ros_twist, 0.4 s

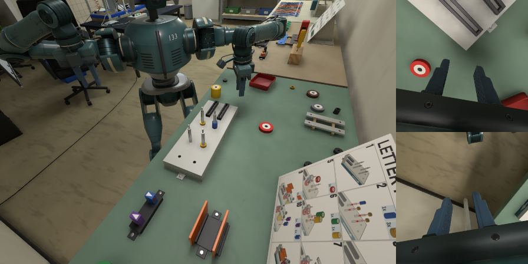R 288 -265 242, 0 1 -100, 1 100 1, 33. L 339 293 135, 1 6 -100, -98 19 0, 40. Base. Camera 942 -17 542, -70 14 -70, 23 97 -5

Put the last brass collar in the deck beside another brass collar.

right_twist: {linear: {x: 0.000, y: 0.000, z: 0.000}, angular: {x: 0.00, y: 0.00, z: 0.00}}
right_gripper: {position: 0.033}
left_twist: {linear: {x: -0.074, y: 0.229, z: -0.045}, angular: {x: 0.09, y: 0.00, z: 0.65}}
left_gripper: {position: 0.040}
cmd_vel: {linear: {x: 0.000, y: 0.000}, angular: {z: 0.000}}
